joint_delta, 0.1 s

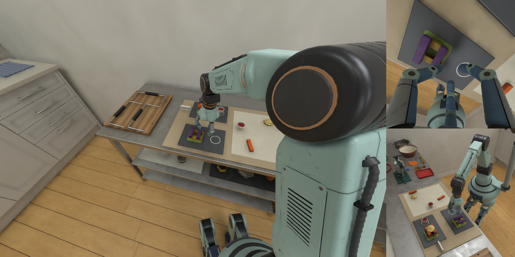R joints -8 16 95 -2 58 119, 476 71 91, 0 1 -100, -33 -94 0, 37, tips 0 -27 146, 23 13 147, -23 14 147. Torso joints 154. Base. Camera 60 199 581, 66 -9 -75, -14 -99 0

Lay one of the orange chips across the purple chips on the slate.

R554470552507477422501t500500500i500500500m500500500 B500500500
